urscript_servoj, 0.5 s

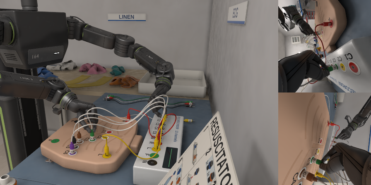R joints 70 52 -109 125 -7 -66 34, 491 -171 77, 64 -46 -62, 58 81 -1, 0, tips 12 32 104, 14 45 105, 6 38 53, -9 35 47, -18 35 43. L joints 75 15 -96 42 -31 48 30, 673 14 97, 65 -42 -63, 58 81 5, 0, tips 12 -33 104, 14 -47 105, 5 -38 53, -8 -35 48, -18 -34 43. Torso joints 729. Base. Camera 955 -721 431, -44 85 -30, 89 46 0
servoj([1.2244, 0.9110, -1.9025, 2.1900, -0.1158, -1.1516, 0.5982]) # right
rq_move(255) # right
set_thumb([0.012, 0.032, 0.104]) # right
set_index([0.014, 0.045, 0.105]) # right
set_middle([0.006, 0.038, 0.053]) # right
set_ring([-0.009, 0.035, 0.047]) # right
set_little([-0.018, 0.035, 0.043]) # right
servoj([1.3125, 0.2669, -1.6691, 0.7244, -0.5409, 0.8463, 0.5165]) # left
rq_move(255) # left
set_thumb([0.012, -0.033, 0.104]) # left
set_index([0.014, -0.047, 0.105]) # left
set_middle([0.005, -0.038, 0.053]) # left
set_ring([-0.008, -0.035, 0.048]) # left
set_little([-0.018, -0.034, 0.043]) # left
set_torso([0.729])
set_base([0.000, 0.000, 0.0000])

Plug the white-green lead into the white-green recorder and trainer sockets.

servoj([1.2336, 0.9144, -1.8978, 2.2205, -0.0894, -1.1780, 0.5815]) # right
rq_move(189) # right
set_thumb([0.013, 0.015, 0.105]) # right
set_index([0.013, 0.064, 0.105]) # right
set_middle([0.006, 0.036, 0.061]) # right
set_ring([-0.008, 0.034, 0.053]) # right
set_little([-0.018, 0.033, 0.047]) # right
servoj([1.3349, 0.3099, -1.6888, 0.8153, -0.5573, 0.8087, 0.5590]) # left
rq_move(190) # left
set_thumb([0.012, -0.015, 0.105]) # left
set_index([0.013, -0.063, 0.105]) # left
set_middle([0.005, -0.037, 0.061]) # left
set_ring([-0.008, -0.034, 0.053]) # left
set_little([-0.018, -0.033, 0.047]) # left
set_torso([0.728])
